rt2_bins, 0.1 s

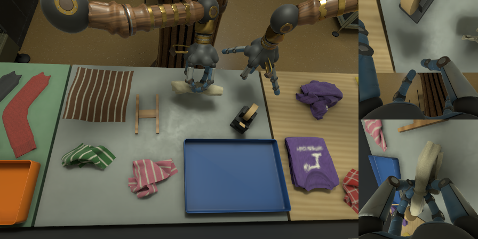R 468 1 115, 55 0 -84, -60 70 -39, 19, tips 0 -19 176, 20 9 175, 5 20 176, -16 -9 174. L 384 234 110, 0 0 -100, 71 -71 -1, 26, tips 0 23 179, 146 0 157, 0 -23 179, -146 0 158. Base. Camera 890 -125 800, -37 7 -93, 1 100 7

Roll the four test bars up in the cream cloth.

0 130 127 129 127 123 128 249 128 128 128 128 128 128 128 128 128 128 128 128 128 128 128 128 128 128 221 128 128 128 128 128 128 128 128 128 128 128 128 128 128 128
